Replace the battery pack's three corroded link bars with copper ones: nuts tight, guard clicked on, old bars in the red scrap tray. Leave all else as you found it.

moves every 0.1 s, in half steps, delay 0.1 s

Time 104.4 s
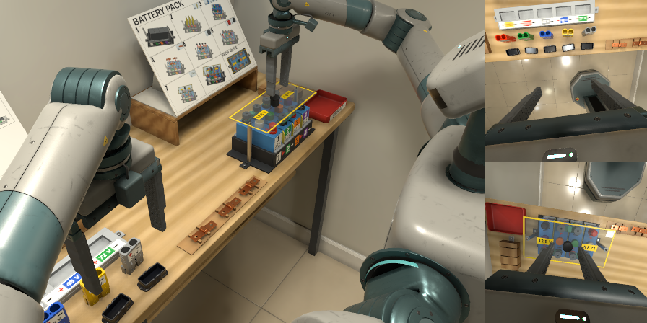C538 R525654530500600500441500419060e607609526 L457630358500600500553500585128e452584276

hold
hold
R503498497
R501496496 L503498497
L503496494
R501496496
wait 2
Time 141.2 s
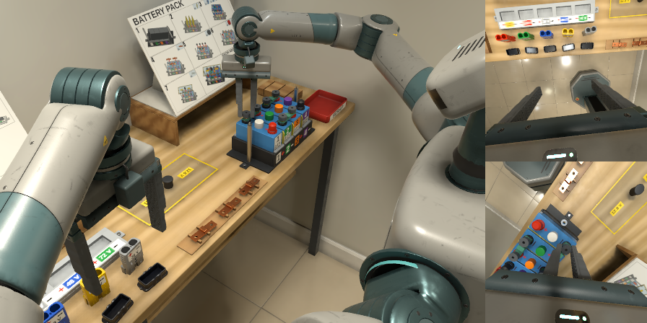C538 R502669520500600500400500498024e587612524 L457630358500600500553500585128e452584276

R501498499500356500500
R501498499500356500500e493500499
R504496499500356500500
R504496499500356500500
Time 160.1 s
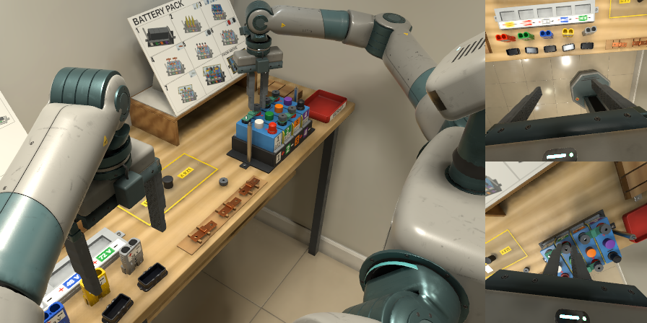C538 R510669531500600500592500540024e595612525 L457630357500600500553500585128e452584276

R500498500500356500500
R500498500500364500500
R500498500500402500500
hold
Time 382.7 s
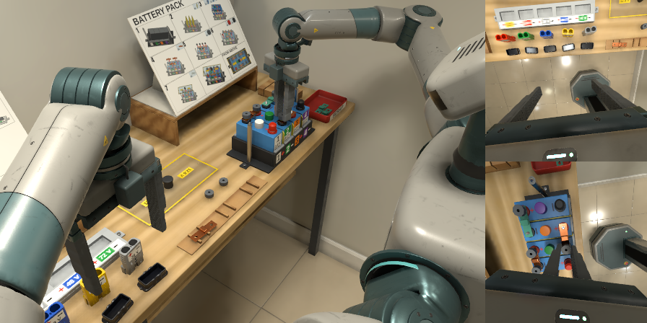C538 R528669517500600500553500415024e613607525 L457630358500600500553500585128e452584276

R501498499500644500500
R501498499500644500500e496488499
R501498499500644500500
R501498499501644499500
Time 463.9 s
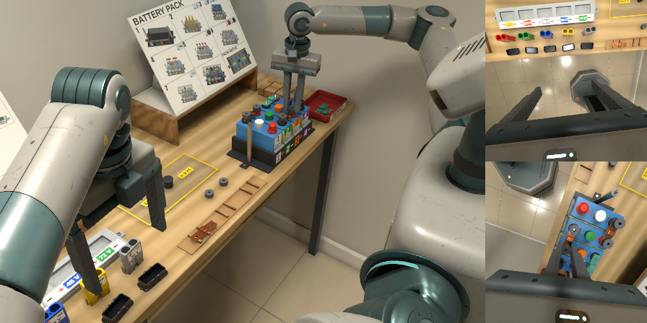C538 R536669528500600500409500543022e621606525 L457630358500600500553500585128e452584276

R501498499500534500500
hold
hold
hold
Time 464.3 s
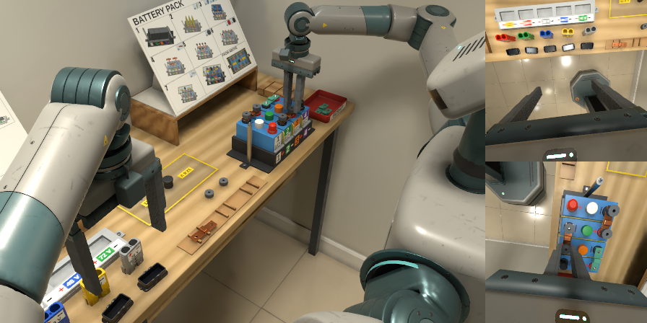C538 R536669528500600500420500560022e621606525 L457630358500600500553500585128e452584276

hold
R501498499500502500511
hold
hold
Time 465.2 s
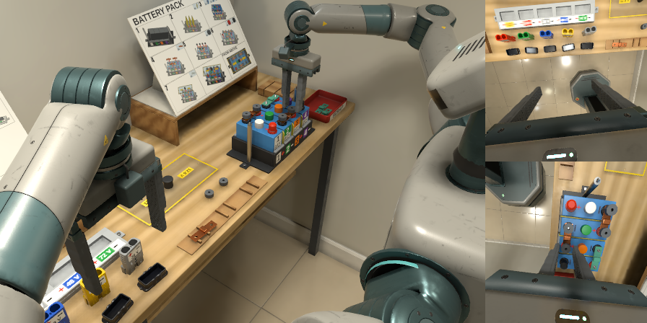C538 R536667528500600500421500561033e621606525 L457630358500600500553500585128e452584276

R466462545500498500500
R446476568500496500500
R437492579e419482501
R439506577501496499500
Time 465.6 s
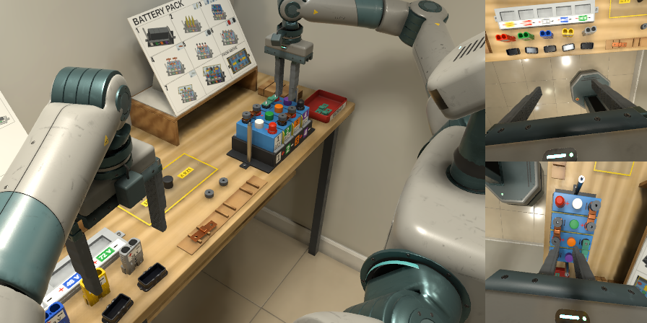C538 R530662536500600499420500560033e616603525 L457630358500600500553500585128e452584276

R453520561
R472536537
R487544518
R497542506
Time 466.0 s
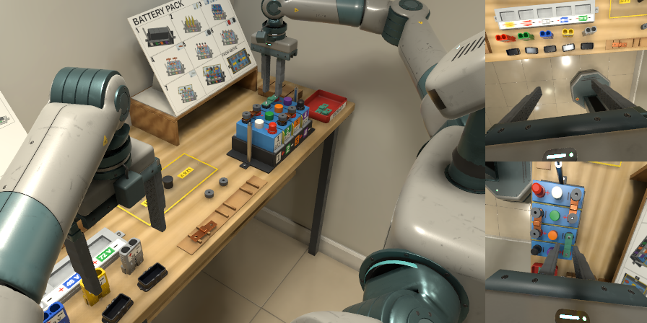C538 R522666546501600499419501559033e605602525 L457630358500600500553500585128e452584276

R500530500
hold
hold
hold
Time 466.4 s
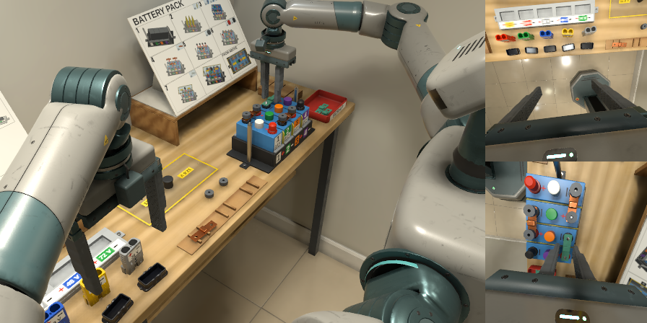C538 R522671546501600500419501559033e604605525 L457630358500600500553500585128e452584276

R501498499
R501498499500500500467
hold
hold
hold
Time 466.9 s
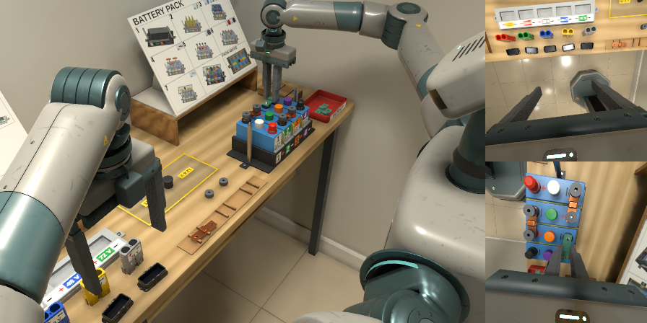C538 R522671546501600500419501559019e604605525 L457630358500600500553500585128e452584276

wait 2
R501488499
R501476499
R501458499
R504446501
R521440513
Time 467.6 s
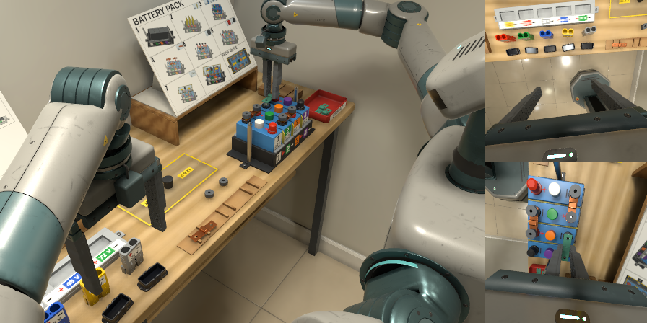C538 R522667547501600500419501559019e604604525 L457630358500600500553500585128e452584276

R541440530
R572458553
R596476571
R610492583e566510499
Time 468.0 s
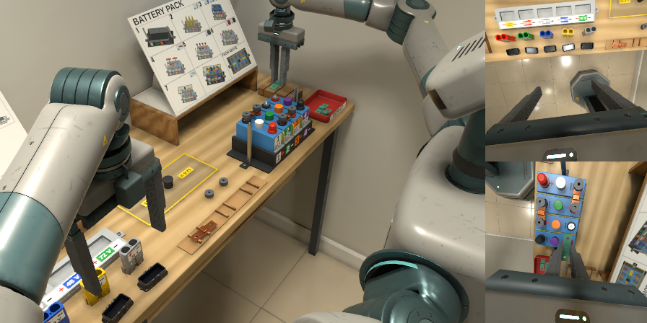C538 R529659552501600500419501559019e608602525 L457630358500600500553500585128e452584276

R613498585e566510496
R613502585
R610510583
R594538570
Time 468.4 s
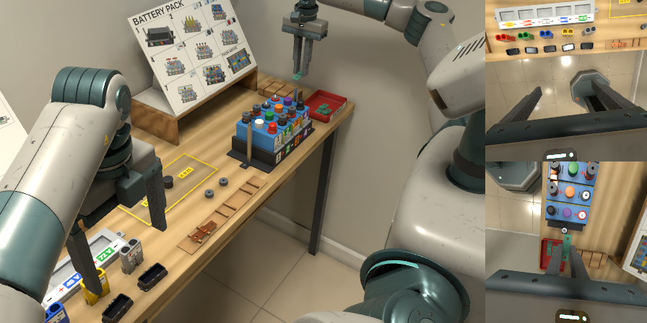C538 R548659567500600499419501559019e620604524 L457630358500600500553500585128e452584276

R573570554
R547604533
R524622516
R508628503501500501500
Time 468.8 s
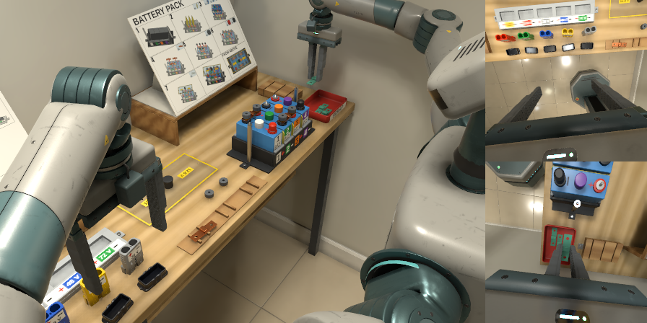C538 R560671576501600499419501559019e626609524 L457630358500600500553500585128e452584276

R503622497
R503600497e499522501
R501574496e496514501
R500550497
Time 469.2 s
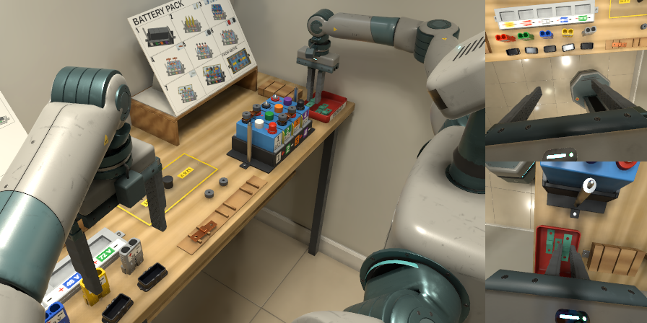C538 R560691576501600500419501559019e628615524 L457630358500600500553500585128e452584276

R500532497
R500518497
hold
hold
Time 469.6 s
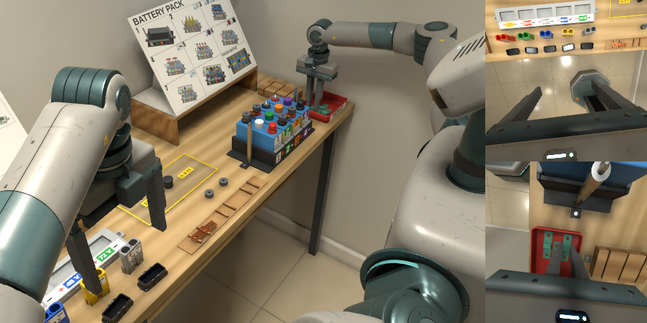C538 R560697576500600500419500559019e627617525 L457630358500600500553500585128e452584276

R501498499500500500510
R501498499500500500506
hold
hold
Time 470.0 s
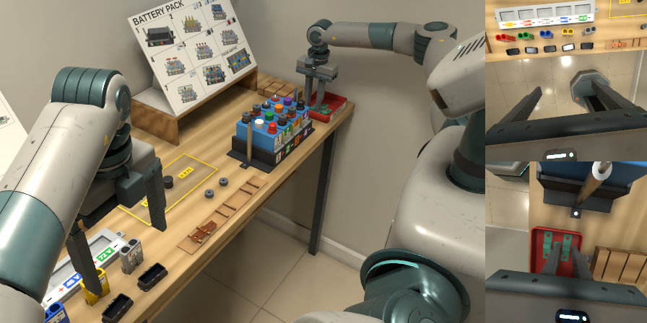C538 R560698576500600500419500559025e627617525 L457630358500600500553500585128e452584276

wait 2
R500480497
R500462497
R500444497
R500434497500498500500
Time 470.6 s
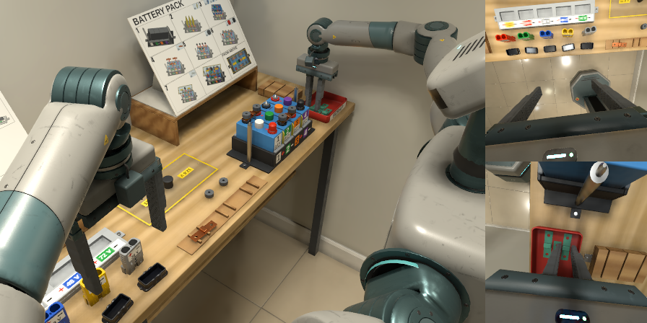C538 R560695576500600500419500559025e627616525 L457630358500600500553500585128e452584276

R501426499500488500500
R501416499500476500500
R500396497500462500500
R499380493500452500500
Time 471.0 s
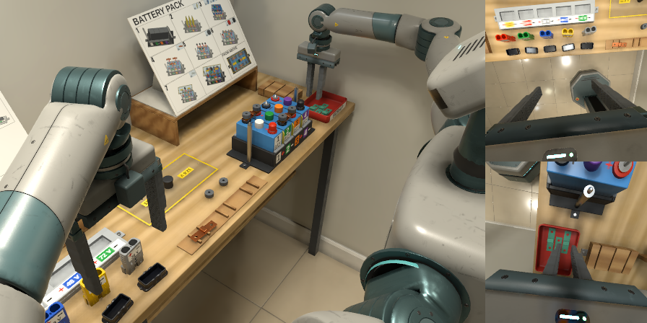C538 R560684576500600500416500554025e628614524 L457630358500600500553500585128e452584276

R490374479500444500500
R480386460500438500513
R462416431500436500500e487468499
R448450405501436499500
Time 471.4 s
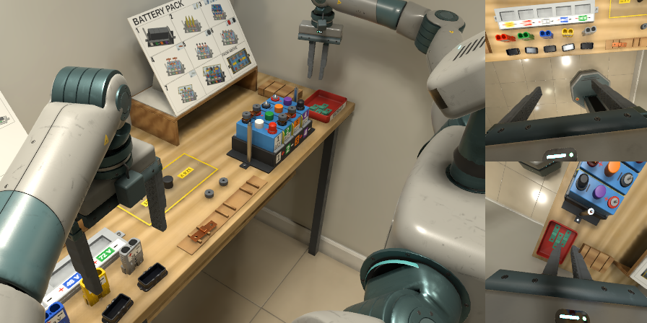C538 R559665574500600500404500527027e628609524 L457630358500600500553500585128e452584276

R437476385500440500500
R433490375499442499500
R431496374499442499500
R430498372499442499500e466486503
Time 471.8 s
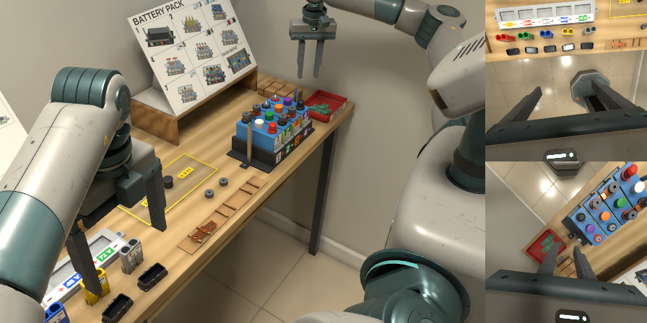C538 R549658557500600501400500491038e627606524 L457630358500600500553500585128e452584276

R430498372499442501500e458482503
R430498372499444501500
R430498372497444500500
R430498372497444500500
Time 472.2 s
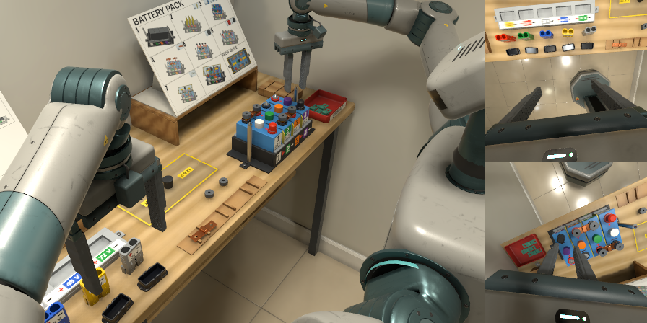C538 R537658536500600501409501459038e621603524 L457630358500600500553500585128e452584276

R430500372497442500500
R430500372497442500500e418476497
R430500372497442500500
R430498372499444501500
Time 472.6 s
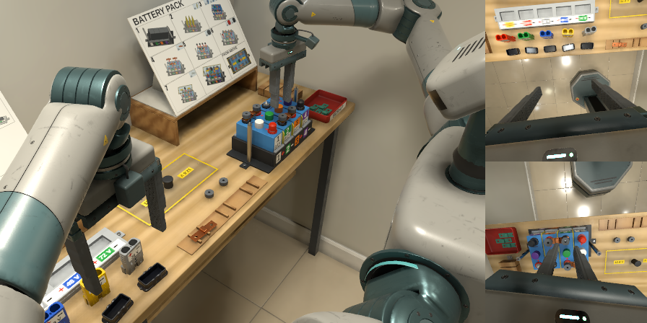C538 R525658516501600501428501431038e609600524 L457630358500600500553500585128e452584276

R431498374499444501500
R430498375499442501500
R430498375497442500500e393480477
R431498374497442500500e388480470
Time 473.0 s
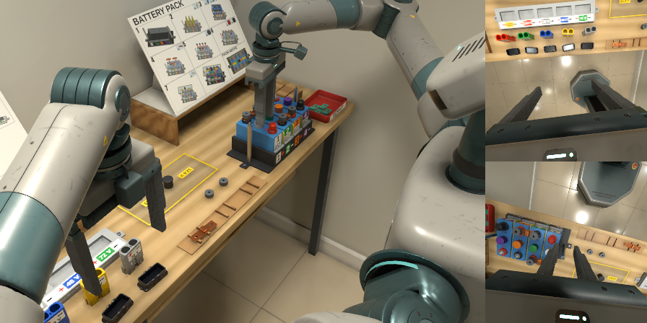C538 R512658495500600501454501411038e593596523 L457630358500600500553500585128e452584276

R431498374499444501500e386482464
R431498374499444501500e386484458
R431498374499444501500
R431500377499442501500
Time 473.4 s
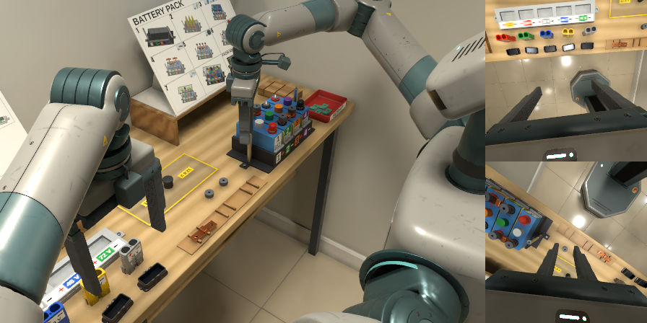C538 R500658474500600501486501401038e574593517 L457630357500600500553500585128e452584276

R431500377499442501500
R431498377499442501500
R433500375499442501500
R434508379499442501500e391506422
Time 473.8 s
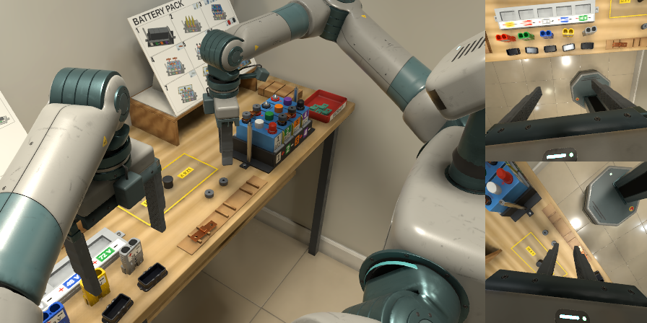C538 R488658453500600501520501402038e554592507 L457630357500600500553500585128e452584276

R444532395499440501500e406520430
R454558416499438501500
R473586448499440501500
R487600473499446501500
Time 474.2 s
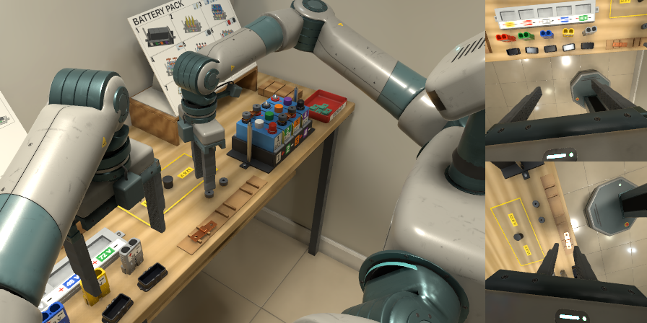C538 R478663435500600500552500415038e537594496 L456630357500600500553500585128e452584276

R497594492499458501500
R501578499499470501500
R503568500
R503568500500492500500
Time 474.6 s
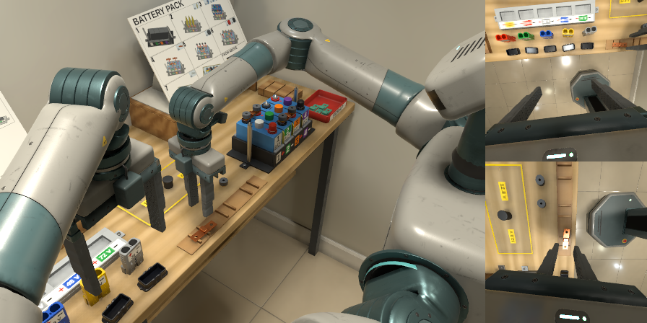C538 R476678432500600500573500432038e533604495 L457630357500600500553500585128e452584276

R503560500
R503544500
R503524500
R503510500
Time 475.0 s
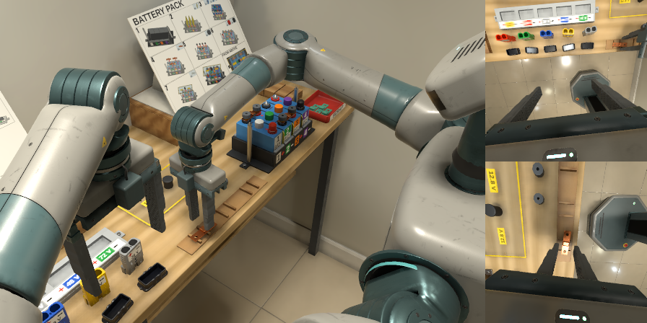C538 R476689431501600500576499434038e531611495 L456630357500600500553500585128e452584276

hold
hold
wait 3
R504498504
hold
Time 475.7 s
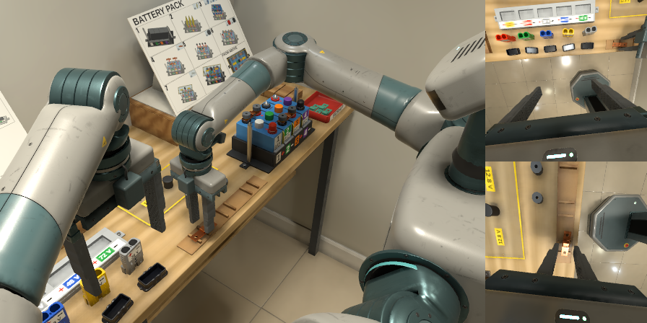C538 R476690431500600500575500434038e531612495 L457630357500600500553500585128e452584276

hold
hold
hold
R504512501
R506524503
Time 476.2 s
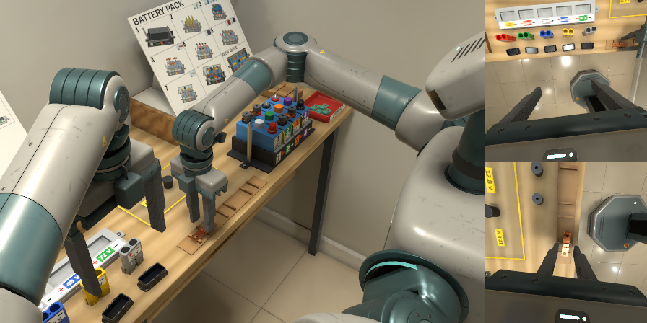C538 R476690432500600500575500434038e532612495 L457630357500600500553500585128e452584276

R506532503
R506528503
R503518503
hold
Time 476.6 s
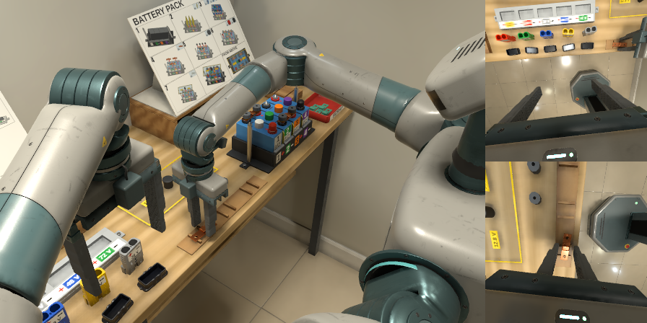C538 R476695432501600500575500434038e532615495 L457630357500600500553500585128e452584276

R503502500
hold
R503498500499500501462
hold
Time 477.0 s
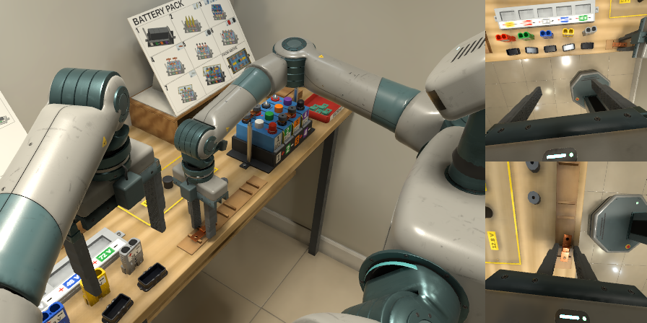C538 R476696432500600500575500434038e532616496 L457630357500600500553500585128e452584276

hold
hold
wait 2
R503482500
R503462500e499472496
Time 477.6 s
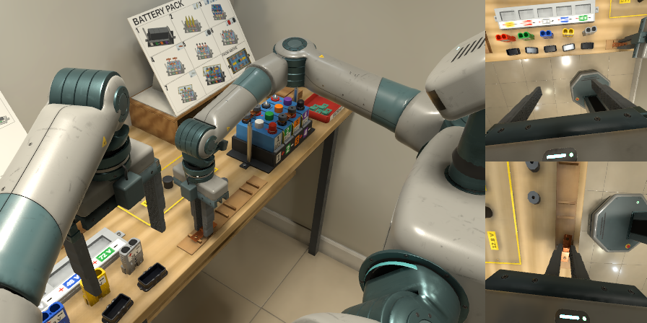C538 R476696432500600499575500434019e532616496 L457630357500600500553500585128e452584276

R503424500
R501394501501498501500
R503370500
R504362504
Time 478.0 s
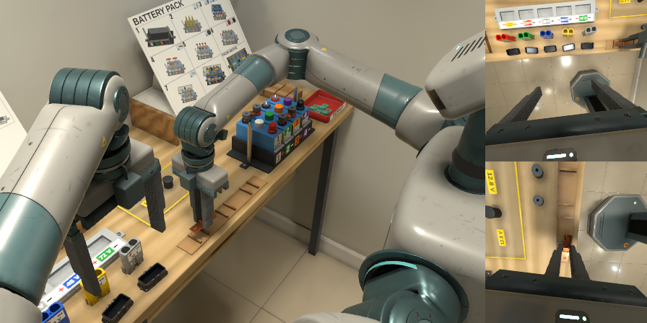C538 R476686432500600500576500435019e533609496 L457630357500600500553500585128e452584276

R510368521501498499500
R520384543
R532418575499496499500
R542450602
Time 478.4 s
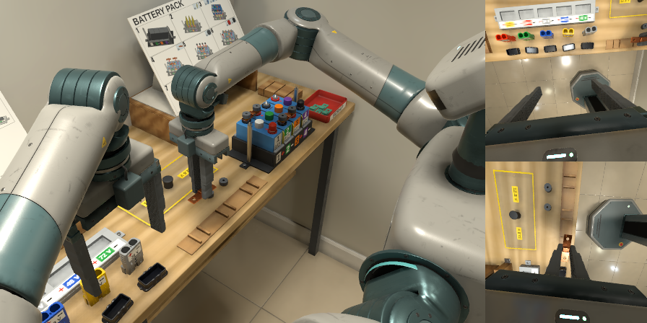C538 R477665435500600501576501436019e537597496 L456630357500600500553500585128e452584276

R552478623e590502568
R553490630500498500500e596508568
R555496632e597512564
R555498632501498499500e597514558
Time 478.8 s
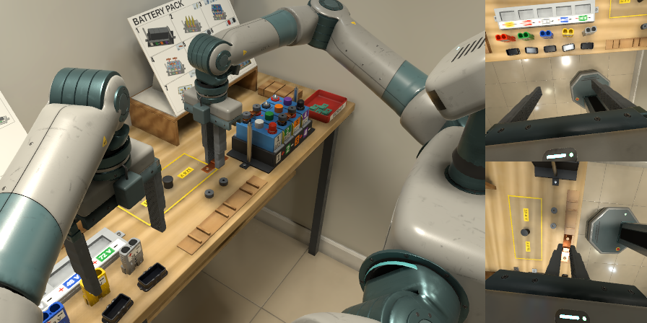C538 R485658453500600499577500437019e551596507 L457630358500600500553500585128e452584276

R555500632501498499500
R555500632
R555498632500498500500
R555498632500498500500
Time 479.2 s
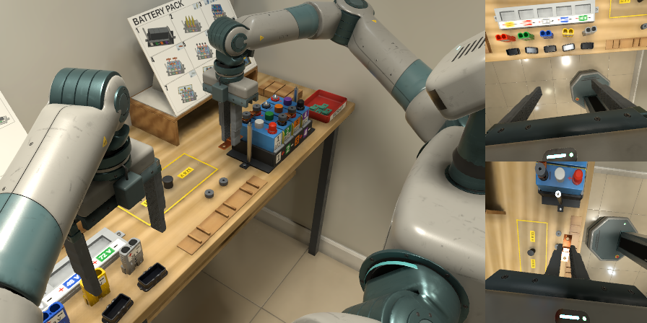C538 R493658475500600499578500438019e568598517 L457630357500600500553500585128e452584276

R553498630
R553498630503496500500e576514523
R553498630e572512519
R553498630e569512516
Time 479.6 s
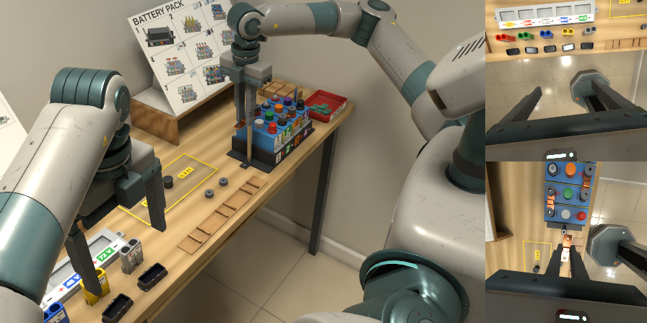C538 R502658498500600499579500439019e584602522 L457630358500600500553500585128e452584276

R555498632e564514513
R555498632500498500500e555514510
R553498630e549512507
R552498629
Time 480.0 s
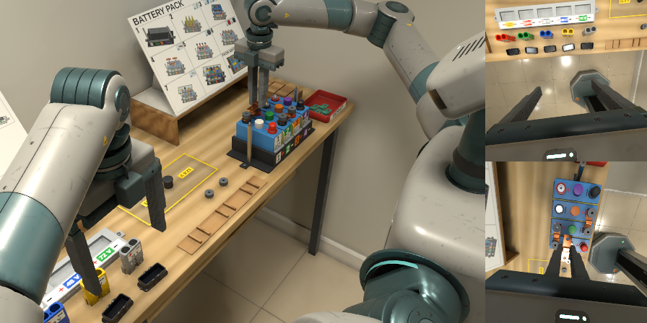C538 R511658520500600499580500440019e596604525 L457630358500600500553500585128e452584276

R549504620503498500500
R543514606
R531532577503498500500
R520546545
